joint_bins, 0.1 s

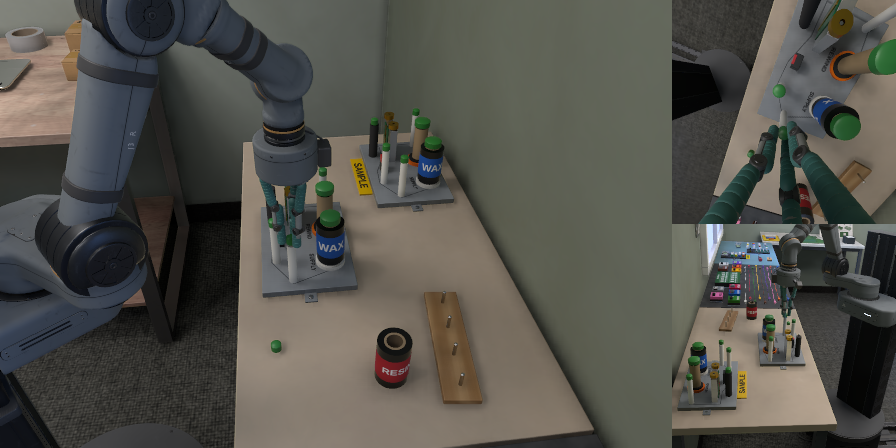R joints 70 -72 17 116 -15 55 47, 425 -138 124, -1 0 -100, 86 51 -1, 16. Torso joints 711. Base. Camera 11 -723 718, 52 58 -62, 75 -66 0

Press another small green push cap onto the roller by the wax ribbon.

128 128 129 128 129 126 129 15 128 128 128 128
